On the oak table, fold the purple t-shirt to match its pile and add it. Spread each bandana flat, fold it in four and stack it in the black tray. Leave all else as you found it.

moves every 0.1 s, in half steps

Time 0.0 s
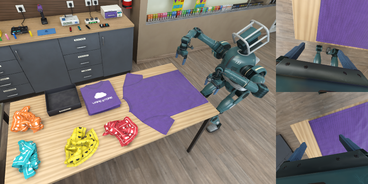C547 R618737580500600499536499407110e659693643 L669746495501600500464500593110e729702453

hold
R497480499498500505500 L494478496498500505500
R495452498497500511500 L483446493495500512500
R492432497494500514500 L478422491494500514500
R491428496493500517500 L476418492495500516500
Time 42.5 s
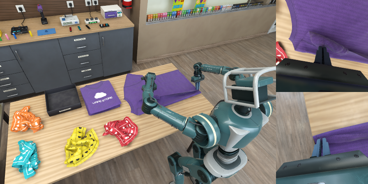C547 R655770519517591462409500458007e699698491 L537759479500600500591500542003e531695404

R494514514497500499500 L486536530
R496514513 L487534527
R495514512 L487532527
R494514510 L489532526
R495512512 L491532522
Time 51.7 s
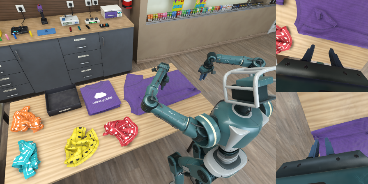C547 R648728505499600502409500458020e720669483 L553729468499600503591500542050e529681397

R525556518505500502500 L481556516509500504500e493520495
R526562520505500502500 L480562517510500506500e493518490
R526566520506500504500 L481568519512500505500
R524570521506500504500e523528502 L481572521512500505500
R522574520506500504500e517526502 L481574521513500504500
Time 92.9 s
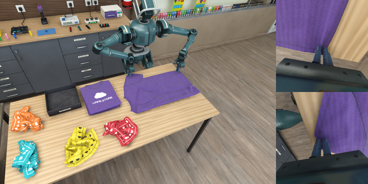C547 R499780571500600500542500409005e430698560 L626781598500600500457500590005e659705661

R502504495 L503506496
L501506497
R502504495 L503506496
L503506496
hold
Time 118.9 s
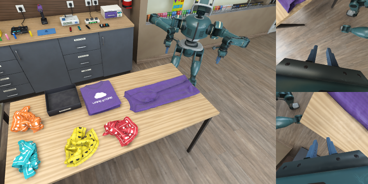C547 R589728604500600500471500404030e554676671 L704728569500600500529500596030e766693604

B512540460
B512541460
B512541460
B512540460
B512540461
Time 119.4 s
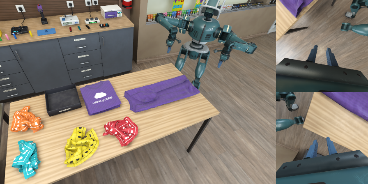C547 R594728606500600500456500410030e571676678 L702728553500600500544500590030e770693578

B512540461
B512540461
B512539461
B512539461
B512539462
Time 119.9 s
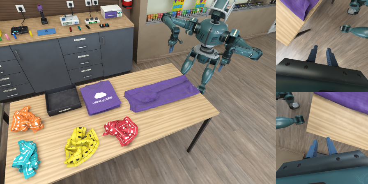C547 R600728606500600500443500418030e587676681 L698728539500600500556500583030e769693553

B511538462
B511537463
B511537464
B511537464
B510536465
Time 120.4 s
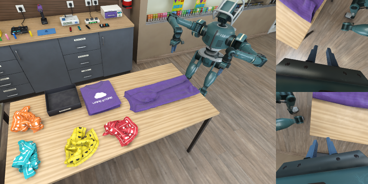C547 R605728606500600500432500426030e603676682 L693728525500600500568500574030e765693530

B510535466
B510534467
B510533467
B509532468
B509531469
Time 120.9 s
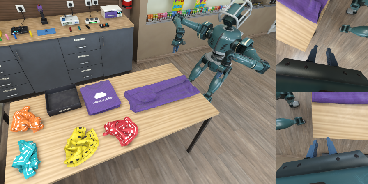C547 R609728606500600500423500436030e617676681 L687728514500600500576500564030e758693509

B509530470
B509529471
B508528473
B507527474
B507526475
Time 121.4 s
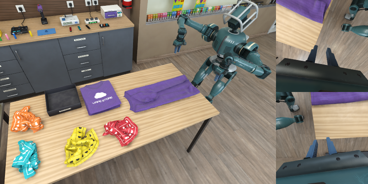C547 R613728605500600500417500444030e629676679 L680728505500600500583500556030e751693493

B507524476
B507523477
B506522478
B506521480
B505519481
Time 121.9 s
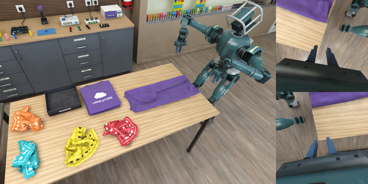C547 R616728604500600500412500452030e638676676 L674728499500600500587500548030e744693480

B505518482
B505516484
B504515486
B503513487
B503512488
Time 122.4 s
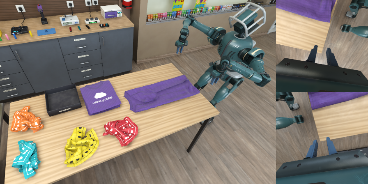C547 R618728603500600500410500457030e645676674 L670728494500600500590500543030e738693472

B503511490
B503509491
B502507493
B501506494
B501504496
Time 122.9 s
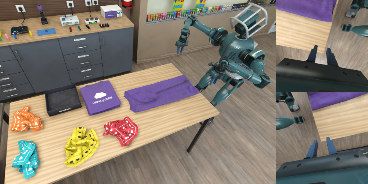C547 R619728602500600500408500460030e648676672 L667728492500600500592500540030e735693467

B501503497
hold
hold
hold
R507512487 L497512515
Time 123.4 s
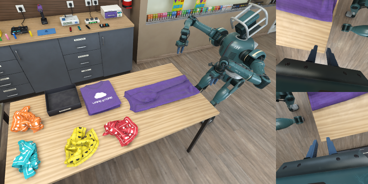C547 R619728602500600500408500461030e648676672 L667728492500600500592500540030e734693467

R515524472500500500503 L491524530
R520530460500498500500 L488530538
R523534457 L486534543500498500503
R524536451 L484538548
R526540450 L485540553
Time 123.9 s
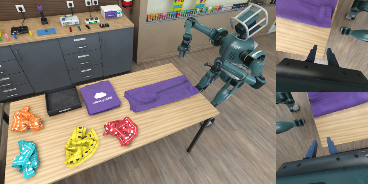C547 R625736592500600500408500460033e645677665 L664737503500600499591500540033e729696469

R527542448500498500500 L485542553502498499500
R529544447500498500503 L485542553502498499503
R529542447e489506447 L485542553
R527540448500498500500 L485540555501498502500
R524538451 L485538550
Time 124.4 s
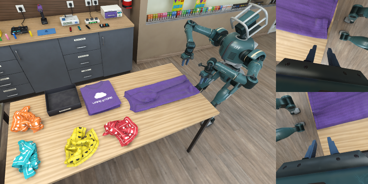C547 R633748577501600500409501458036e642680651 L659748517500600500591500542036e720702475

R522536455 L485536546e473512521
R520532460498500501500 L487530540e476510519
R518526468498498501503 L491524534e480510517
R511514481 L496516518e488508511
R504504494 Le498498501
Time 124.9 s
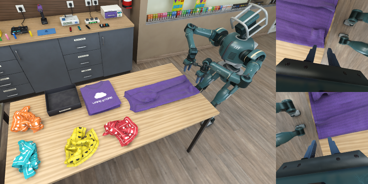C547 R638756568500600500410500457039e641683642 L656756527500600500591500542036e714705479

L500500500
hold
hold
hold
R499512498 L496512497
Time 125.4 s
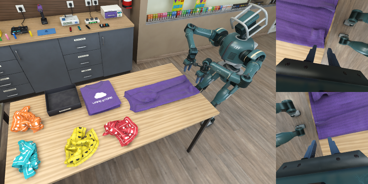C547 R638756568500600500410500457039e641683642 L656756527500600500591500542036e714704479

R499524498 L491524496
R498534496 L489534497
R498538496 L489536497
R499542498 L491540496
R499544498 L493544495
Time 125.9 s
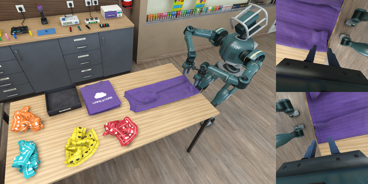C547 R638766567501600500410500457039e640688640 L654766526500600500591500542036e713708480

R499544498501500502500 L495546496
R500544500 L497544499
R498542501 L498542501
R500538500e499516494 L500540500
R500534500e500510491 L500534500
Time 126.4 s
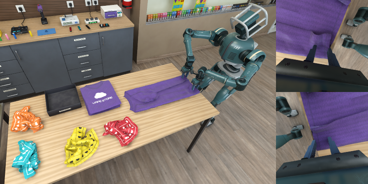C547 R637777567500600500410500457039e639694637 L653777525500600500591500542036e713714481

R500528500 L500528500
R500516500500500500497 L500516500
R500506500500500500509 L500506500
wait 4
L500504500
L500506500
hold
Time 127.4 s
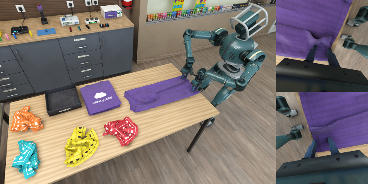C547 R637780567500600500410500457038e639695636 L653780525500600500591500542037e713716482

hold
R500506500500500500495 L497506499500498500497
R497504499500500500490 L497506499500498500492
L496506497
R497506499500500500497 L496506497500500500496
R496506500
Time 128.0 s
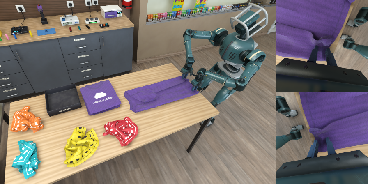C547 R637780567500600500410500457026e639695636 L653780525500600500590500543025e713716482

R495506498500500500495 L496506497500500500495
hold
R497506499500500500495 L496506497500500500496
R496506500 L496506497
R496506500500500500495 L496504497499500498495
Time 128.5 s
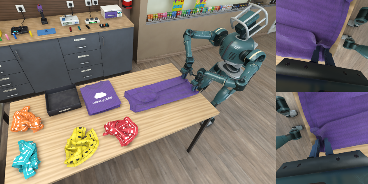C547 R636780566500600500410500457017e639695636 L652780525500600500591500542017e713716482

R495506498 L496504497
R496506500502500499496 L496506497500500500496
R496506500 L496504497
R497506499500500500497 L496504497500500500497
R496506500 L496504497
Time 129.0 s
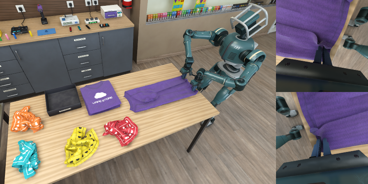C547 R635779566500600500410500457009e639695636 L651780524500600500591500542005e712716483

R496506500 L496504497
R495506498 L496504497
L496504497
L496504497500500500490
hold
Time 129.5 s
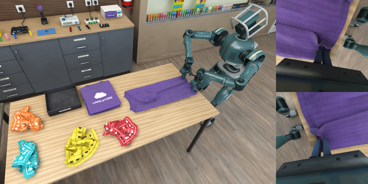C547 R635779565500600500410500457009e639696635 L651780524500600500591500542004e712716483

hold
hold
L499500498
L499494498500500500510
L499490498
L501488497500500500523
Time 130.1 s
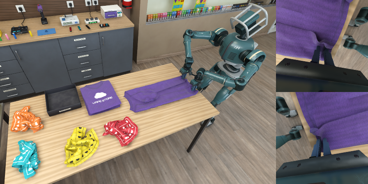C547 R635779565500600500410500457009e639696635 L651779524500600500591500542019e712716483

L501488497
L502488499500500500517
L504488498
L504488498500500500506
L504490500
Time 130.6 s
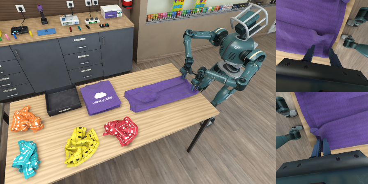C547 R635779565500600500410500457009e639696635 L652775523499600500591501542046e713714482

L504492500
hold
L500498500
hold
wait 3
L497502499
